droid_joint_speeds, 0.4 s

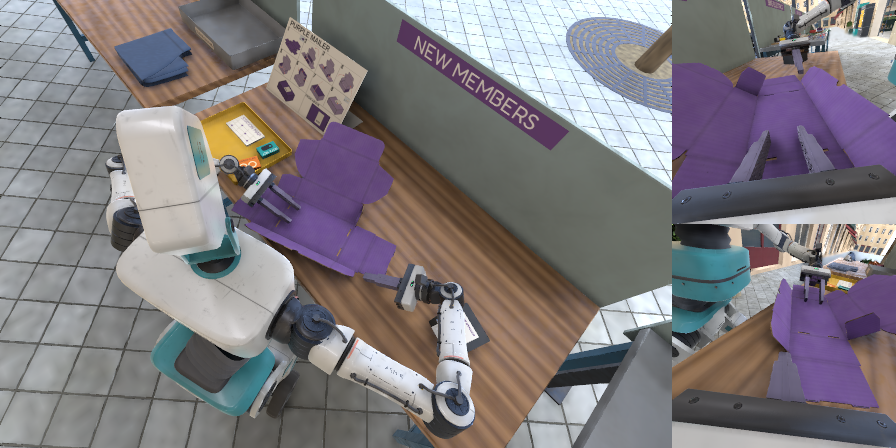R joints 71 93 -91 104 -31 73 -103, 322 -298 32, -3 86 -52, 100 4 1, 0. L joints 53 56 -71 110 -55 42 -68, 408 35 18, 2 -91 -42, -100 -2 0, 50. Torso joints 224. Base. Camera -86 -295 986, 48 16 -86, 47 -88 10

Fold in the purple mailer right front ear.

[0.17, 0.28, -0.38, 0.47, 0.05, -0.22, -0.11, 1.00, 0.00, 0.00, 0.00, 0.00, 0.00, 0.00, 0.00, 0.61, 0.001, 0.000, 0.000, 0.000]
